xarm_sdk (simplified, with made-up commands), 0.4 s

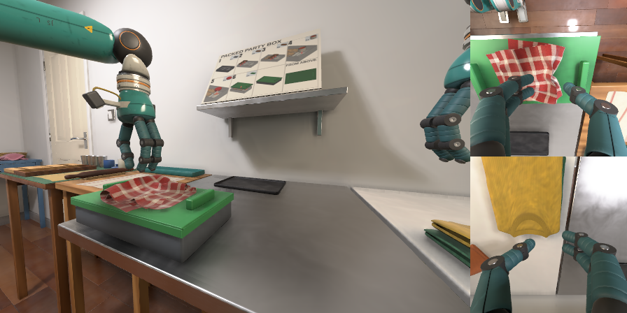R 517 -193 151, 0 3 -100, -10 99 3, 42, tips 0 -30 146, 12 29 147, -12 29 147. L 401 366 122, 0 -1 -100, 8 100 -1, 46, tips 0 32 145, 12 -31 146, -12 -31 147. Base. Head 24 4. Camera 177 37 159, 91 40 -7, 40 -92 0
right.set_servo_cartesian([516.8, -193.2, 150.6, 178.3, 0.0, -174.0])
right.set_gripper_position(286)
right.move_thumb(0.0, -30.3, 145.6)
right.move_index(11.5, 29.0, 146.6)
right.move_middle(-11.5, 29.5, 146.8)
left.set_servo_cartesian([401.3, 365.8, 121.7, -179.6, -0.1, 175.2])
left.set_gripper_position(309)
left.move_thumb(0.0, 32.1, 145.4)
left.move_index(11.5, -30.9, 146.5)
left.move_middle(-11.5, -30.9, 146.6)
base.move(0.0, 0.0, 0.0)
head.move(23.8, 4.0)

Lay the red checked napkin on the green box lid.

right.set_servo_cartesian([517.0, -193.3, 150.5, 178.3, -0.1, -174.0])
right.set_gripper_position(289)
right.move_thumb(0.0, -30.1, 145.5)
right.move_index(11.5, 29.6, 147.2)
right.move_middle(-11.5, 29.6, 146.8)
left.set_servo_cartesian([402.8, 368.3, 123.2, -179.4, -0.4, 166.2])
left.set_gripper_position(310)
left.move_thumb(0.0, 32.6, 145.6)
left.move_index(11.5, -31.1, 146.6)
left.move_middle(-11.5, -31.2, 146.9)
base.move(0.1, 0.1, 0.0)
